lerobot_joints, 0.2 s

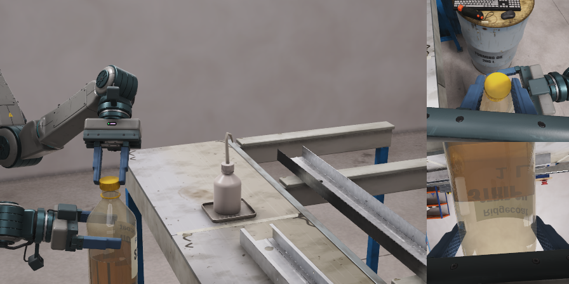R joints 19 -10 88 47 -46 -54, 737 -40 1111, 78 60 -18, -61 79 0, 97. L joints 45 -17 80 24 -98 134, 734 -38 1226, 30 -64 -71, -90 -43 0, 38. Torso joints 943. Camera 1484 -1106 1771, -41 84 -34, 90 44 0
{"right_j1.pos": 18.9, "right_j2.pos": -9.7, "right_j3.pos": 87.8, "right_j4.pos": 46.8, "right_j5.pos": -45.6, "right_j6.pos": -54.1, "right_grip.pos": 88, "left_j1.pos": 45.4, "left_j2.pos": -17.1, "left_j3.pos": 80.0, "left_j4.pos": 23.9, "left_j5.pos": -97.7, "left_j6.pos": 134.3, "left_grip.pos": 35, "t1.pos": 942.7}

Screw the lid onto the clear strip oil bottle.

{"right_j1.pos": 18.8, "right_j2.pos": -9.8, "right_j3.pos": 88.1, "right_j4.pos": 46.9, "right_j5.pos": -45.6, "right_j6.pos": -54.2, "right_grip.pos": 79, "left_j1.pos": 44.6, "left_j2.pos": -17.0, "left_j3.pos": 79.9, "left_j4.pos": 23.9, "left_j5.pos": -96.9, "left_j6.pos": 133.7, "left_grip.pos": 26, "t1.pos": 942.9}
